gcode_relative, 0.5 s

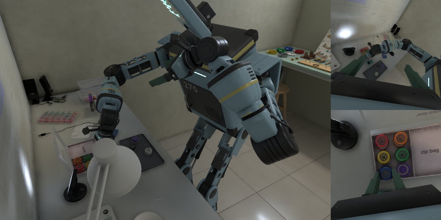R 585 -133 40, 32 -3 -95, -7 -100 1, 33. L 401 93 479, 26 -81 -52, -86 -44 25, 110. Base. Camera 845 686 763, -53 -68 -50, -79 61 1

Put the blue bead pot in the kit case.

T1 G91 G1 X0.6 Y-0.1 Z-11.5 A0.0 B0.1 C-0.5 S47.9
